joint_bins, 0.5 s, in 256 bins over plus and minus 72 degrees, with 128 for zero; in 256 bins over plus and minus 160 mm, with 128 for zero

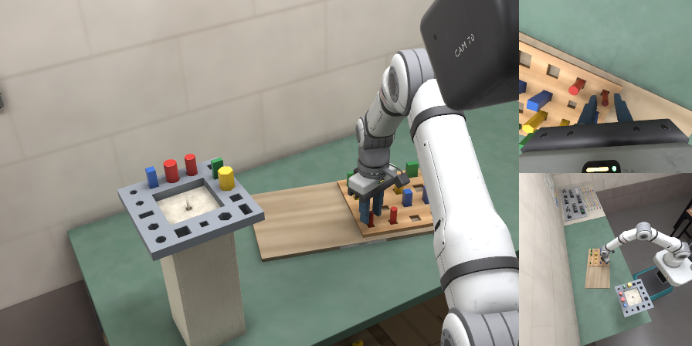R joints 28 54 84 1 42 -35, 612 -288 836, 1 0 -100, -12 99 0, 31. Torso joints 536. Camera -229 483 1738, 72 -41 -56, -54 -84 -7

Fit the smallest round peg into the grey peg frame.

128 128 128 128 128 128 16 128
